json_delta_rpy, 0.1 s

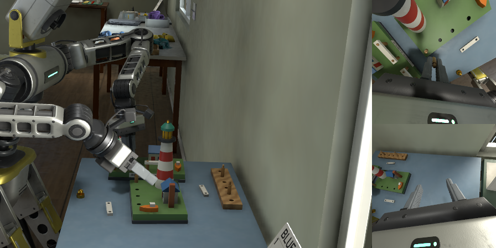R 461 -362 254, 63 44 -65, 57 -82 0, 60. L 325 105 126, 14 -9 -99, -57 -82 0, 11. Base. Camera 680 -1564 728, -11 96 -28, 99 13 6

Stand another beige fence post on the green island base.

{"left": {"position": {"x": 12.0, "y": -11.1, "z": -13.5}, "rotation": {"roll": 0.1, "pitch": -0.5, "yaw": -3.4}, "grip": 0.00}}
